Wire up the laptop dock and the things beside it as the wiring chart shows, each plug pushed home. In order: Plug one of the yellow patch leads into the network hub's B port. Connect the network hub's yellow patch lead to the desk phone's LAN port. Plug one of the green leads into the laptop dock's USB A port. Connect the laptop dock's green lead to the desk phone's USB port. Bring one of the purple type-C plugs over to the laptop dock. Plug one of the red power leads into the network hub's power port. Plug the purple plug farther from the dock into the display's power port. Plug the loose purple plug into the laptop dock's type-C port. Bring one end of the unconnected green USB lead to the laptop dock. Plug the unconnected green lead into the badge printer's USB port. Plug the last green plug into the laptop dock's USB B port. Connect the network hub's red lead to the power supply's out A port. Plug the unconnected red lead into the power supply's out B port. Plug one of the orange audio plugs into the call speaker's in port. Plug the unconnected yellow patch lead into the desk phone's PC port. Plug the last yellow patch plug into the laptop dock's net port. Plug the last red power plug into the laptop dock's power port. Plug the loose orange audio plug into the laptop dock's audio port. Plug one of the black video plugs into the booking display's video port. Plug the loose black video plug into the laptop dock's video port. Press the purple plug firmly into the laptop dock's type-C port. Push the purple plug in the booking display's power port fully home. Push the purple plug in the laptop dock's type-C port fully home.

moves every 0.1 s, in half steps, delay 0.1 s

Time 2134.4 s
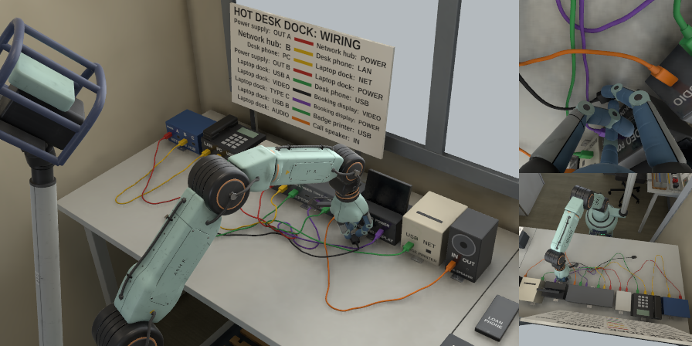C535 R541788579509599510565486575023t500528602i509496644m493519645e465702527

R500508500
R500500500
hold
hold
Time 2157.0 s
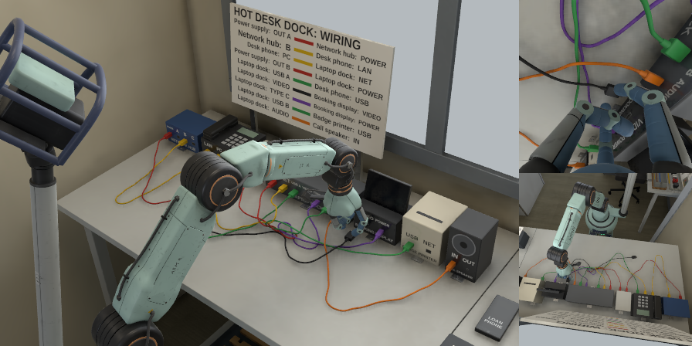C535 R537783580509599509570487570033t500528602i520512647m480511647e462699526

hold
R500500500
hold
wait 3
R498506497500494500500
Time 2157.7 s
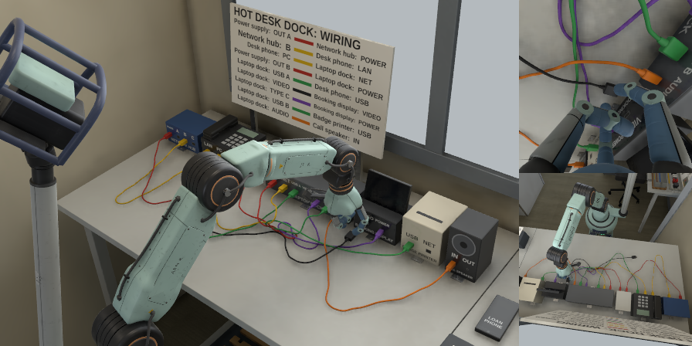C535 R537783580509599509570487570033t500528602i520512647m480511647e462699527

R496512493500488500500
R495514491500486500500
R493514492501488502500
R495508496501492502500
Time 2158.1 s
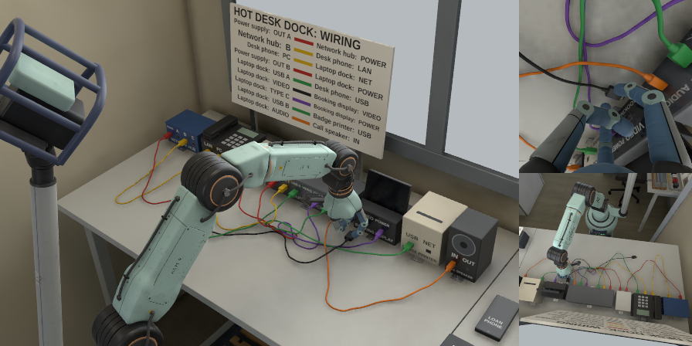C535 R536785579509599509565487575033t500528602i520512647m480511647e462699526

hold
hold
hold
R500504500
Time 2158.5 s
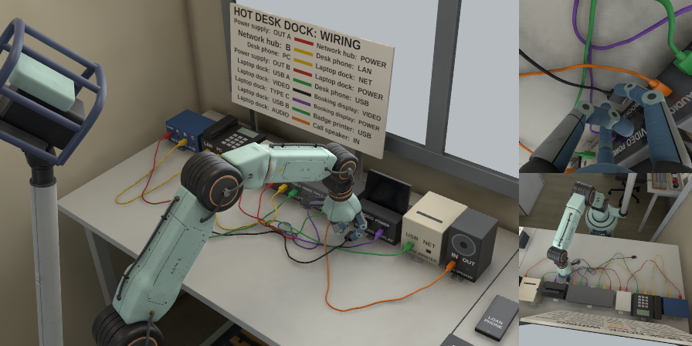C535 R536786578507599510563488577033t500528602i520512647m480511647e462699526

R500508500497500499500
R500510500
R500510500
R500510500
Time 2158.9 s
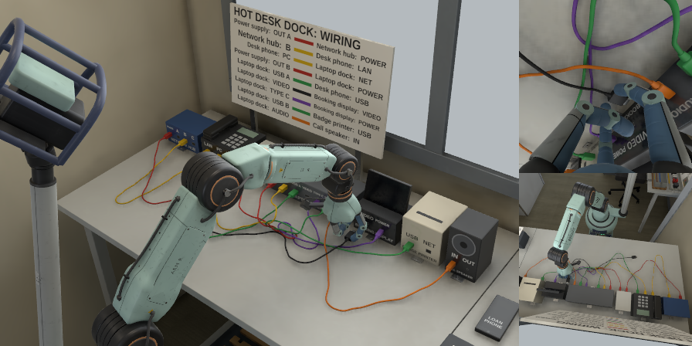C535 R536787578508599509562488577033t500528602i520512647m480511647e462699526

R500510500
R500510500
R500508500
R500500500
